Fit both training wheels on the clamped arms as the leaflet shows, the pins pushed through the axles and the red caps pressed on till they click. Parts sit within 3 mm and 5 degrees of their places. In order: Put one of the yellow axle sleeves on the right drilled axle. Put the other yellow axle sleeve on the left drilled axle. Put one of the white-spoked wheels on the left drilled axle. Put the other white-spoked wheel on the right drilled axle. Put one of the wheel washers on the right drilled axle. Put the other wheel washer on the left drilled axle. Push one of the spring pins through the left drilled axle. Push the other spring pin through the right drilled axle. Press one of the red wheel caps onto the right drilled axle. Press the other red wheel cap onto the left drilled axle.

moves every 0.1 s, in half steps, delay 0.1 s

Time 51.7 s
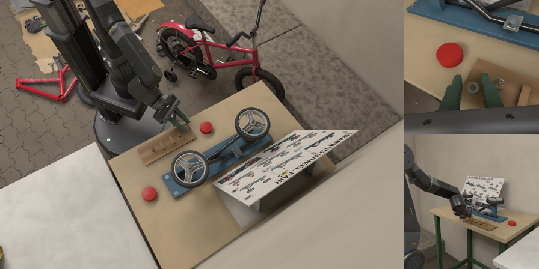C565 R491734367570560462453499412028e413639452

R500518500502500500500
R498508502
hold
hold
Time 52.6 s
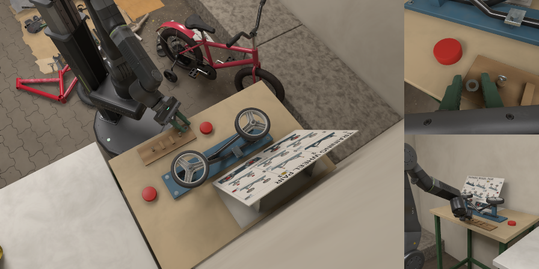C565 R491736367570560462452500412028e414639451

R500506500
hold
hold
hold
R502490500
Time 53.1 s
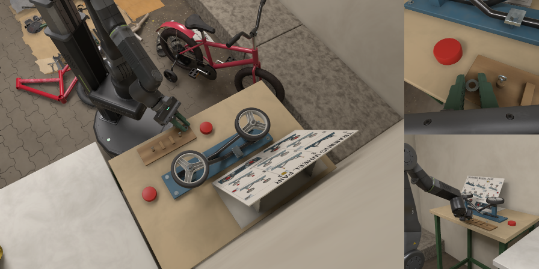C565 R491736367570560462452500412019e414639451

R506472500
R520448497500498500500
R540436496500496500500
R562434492500494500500
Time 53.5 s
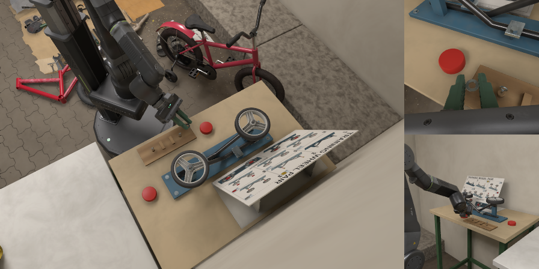C565 R496727366570561463454500411019e412639453

R578436490500492500500
R585438487500492500500
R586440489500492500500
R586440491500494498500
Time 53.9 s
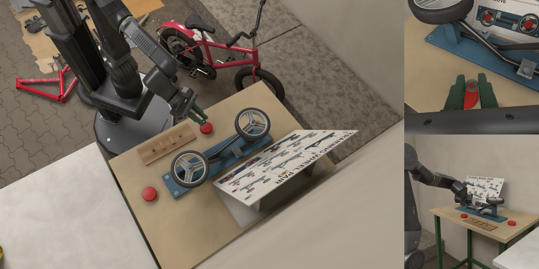C565 R513713364572561468459500409019e417639449

R586440489498492498500
R588442489498492498500
R588446489500492498500
R588458489500492500500
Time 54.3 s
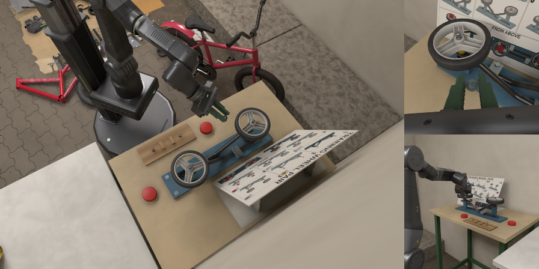C565 R532701361574561471464500407019e427640443

R584472489500492500500
R566488492500494498500
R542496496498496498500
R520498499
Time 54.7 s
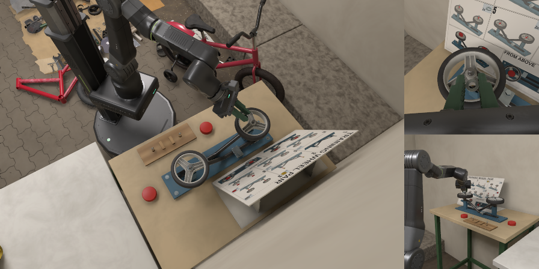C565 R547698359575561474468499405018e437643437

R506500500500498498500
R500498500
hold
hold
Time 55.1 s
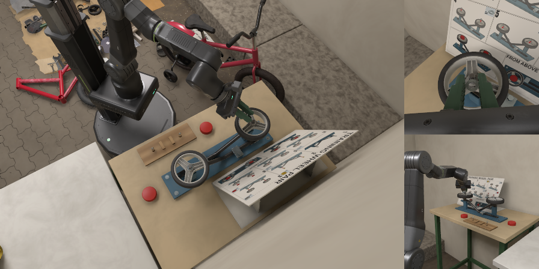C565 R548698359576560475469500405018e437643437

hold
hold
hold
R496498502
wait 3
R514498497
R528500492
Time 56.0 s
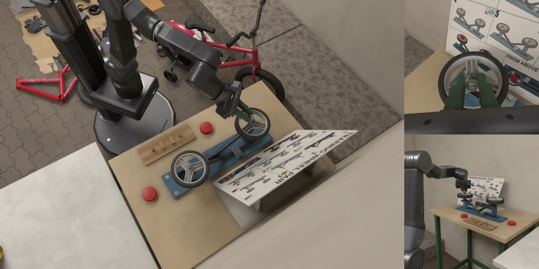C565 R548698359576560475469500405018e438643436

R526506493
R514508495
R504510498
R500514500
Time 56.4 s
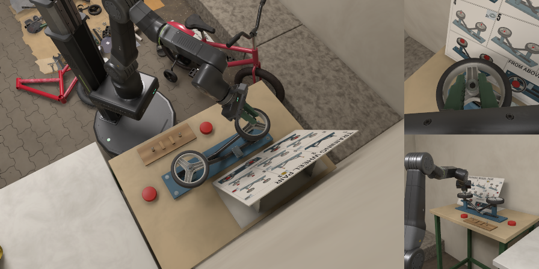C565 R553699357576560475469500405018e442645434

R498516502
R498514502
R498508502
hold
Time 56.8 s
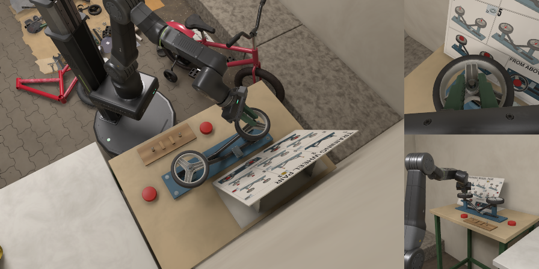C565 R553703357576560475469500405018e442645434

hold
R498498502500502500509
hold
hold
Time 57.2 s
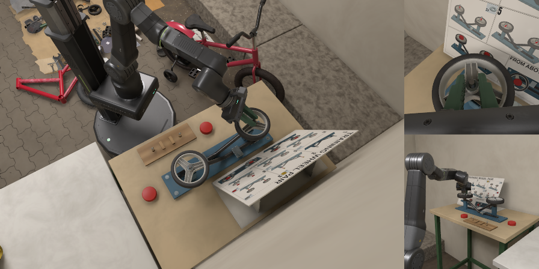C565 R553703357576560474468500405018e442645434

hold
hold
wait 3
R488488505
R476476505500500500491
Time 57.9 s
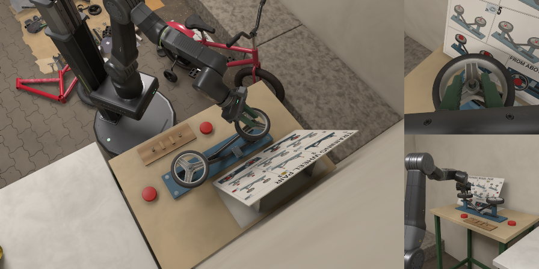C565 R553703357576560475468500405027e441645435

R454474503500504500500
R432480496500510502500
R409490489500518504500
R395502486502522504500
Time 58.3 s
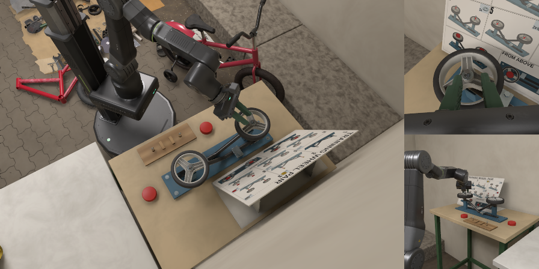C565 R541698357574561471463500407019e432642440

R391516486502522504500
R391526486502522504500
R391532484502522504500
R391534484502522506500
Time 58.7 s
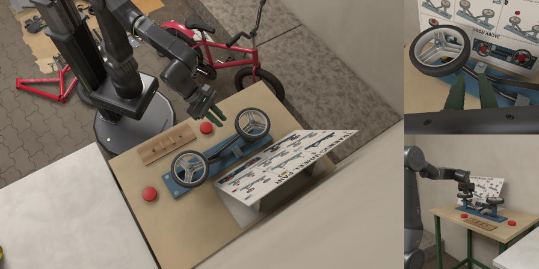C565 R518702354567563460449500414018e420639447

R393538486502522506500
R393540486502524504500
R393540486502524504500
R393540486502522504500
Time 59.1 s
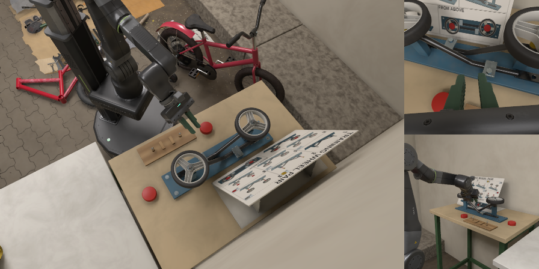C565 R495710351558566451435500424018e413639453

R393542484502522504500
R393540484502522504500
R397538486504522504500
R405536487504520504500
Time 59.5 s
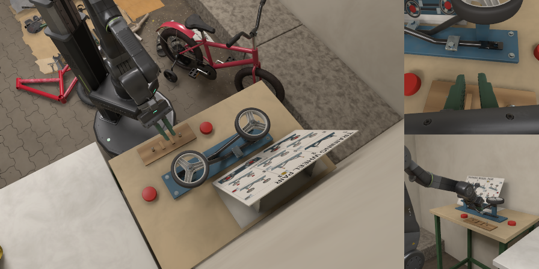C565 R472719347548568444424500435018e410639457

R427528490502516504500
R452520493500510502500
R476510497500506502500
R490504499
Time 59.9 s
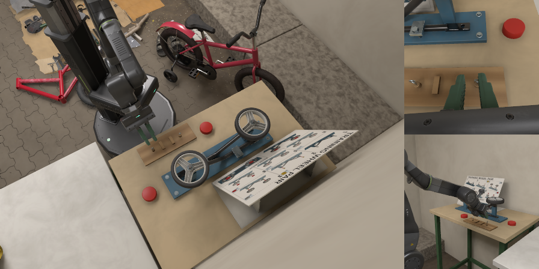C565 R458725346541569441418500443018e410639458

hold
hold
hold
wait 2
R502500500
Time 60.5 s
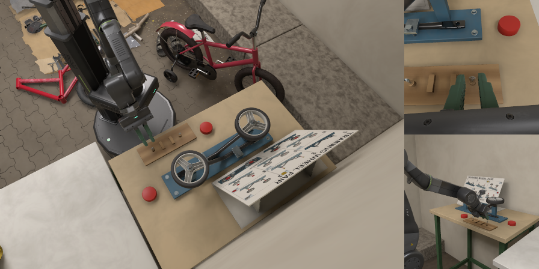C565 R457725345540569441418500443018e410639458

hold
R502500500
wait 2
R504512496
R506522492
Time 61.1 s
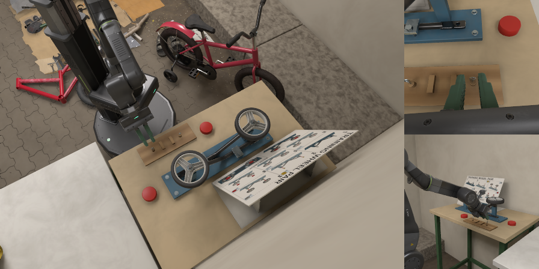C565 R458726345540569441418500443018e410639457

R506530492
R504530494500502498500
R502526498
R500516500
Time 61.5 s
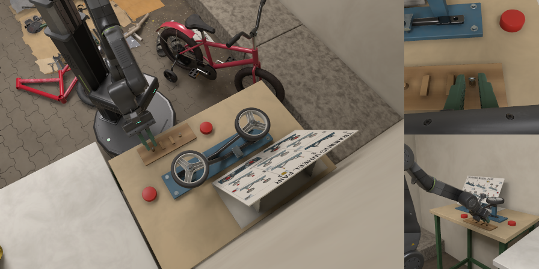C565 R459732343541569440417500444018e413639452

R500508500
hold
hold
R500498502500500500481
hold
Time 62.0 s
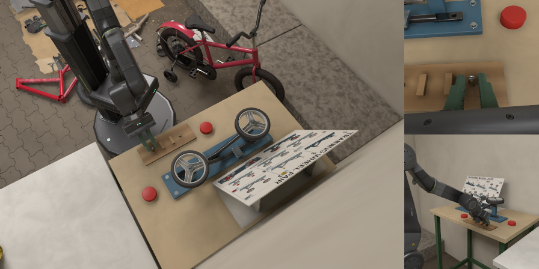C565 R459733343541569440417500444018e413639451

hold
hold
hold
hold
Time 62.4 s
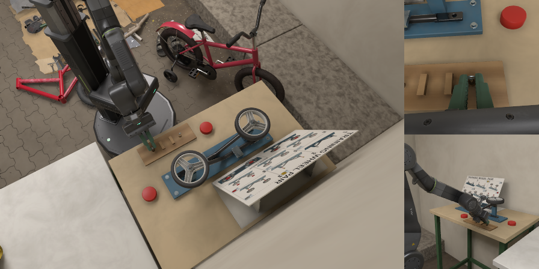C565 R459733343541569440417500444010e413639451

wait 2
R500488500
R504476502500498502500
R516468507495488510500
R533468510487476523500
R557466517478460535500
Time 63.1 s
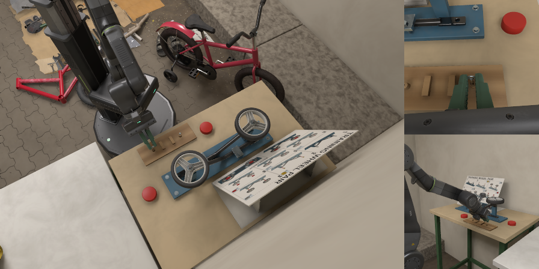C565 R461728344540570441421494439010e412639454

R575464522471446546500
R583464523467440552500
R585464523467438554500
R587464523467436554500
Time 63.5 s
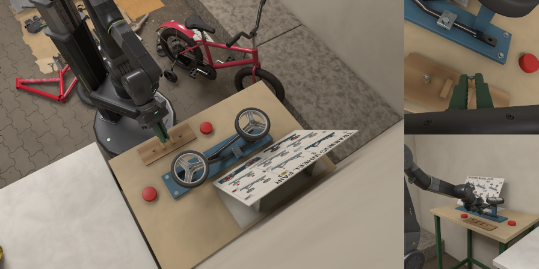C565 R477720348538571441459456420010e412639453

R586462525469436554500
R586462525469438554500
R585462523469436554500
R585464523471436552500
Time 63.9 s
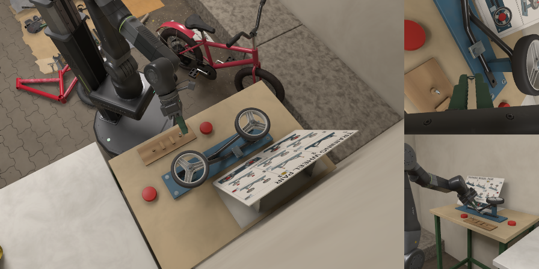C565 R496712353536573441520433429010e417639450

R583466523471436552500
R583466523471436554500
R586466525471434554500
R586470525471434552500
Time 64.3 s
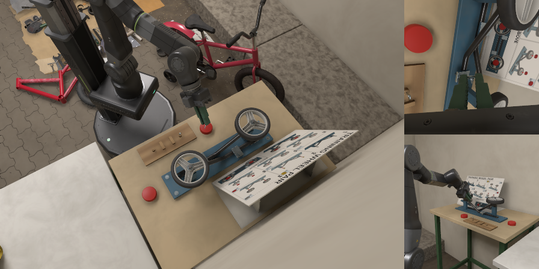C565 R514705358534574443573440466010e425640447

R583472523471434552500
R583478523473434552500
R583484523473434552500
R581496519475436550500
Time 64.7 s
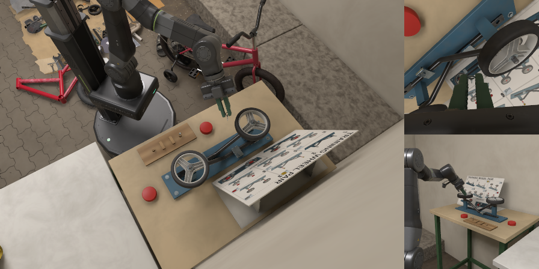C565 R532700363533576444594473519010e438642444

R575506516476444543500
R554512503484462529500
R529514490493480514500
R511510489
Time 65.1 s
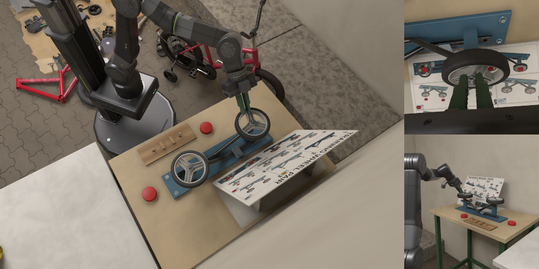C565 R547701365531577444585504552010e449646441

R504504496498498500500
hold
R498498500500500500500
hold
